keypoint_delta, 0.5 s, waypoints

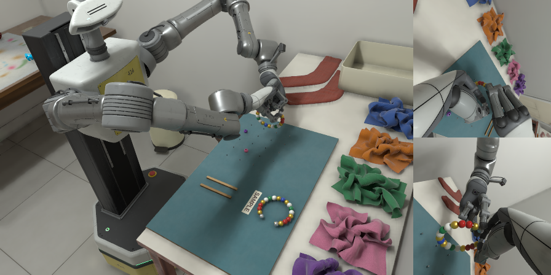R 174 663 866, 66 75 -3, 55 -46 70, 1, tips 18 38 122, 19 62 123, 7 47 77, -11 43 69. L 135 648 891, -45 7 -89, -55 -81 21, 1, tips 17 -38 134, 17 -63 135, 7 -49 68, -11 -47 60. Camera 786, -7 65 76, 99 11 0

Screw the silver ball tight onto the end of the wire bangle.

R498502499501501512502498485t500507498i501493497m500500494r500501494 L500500500503503499498496501t507485495i503517493m500500500r500500500
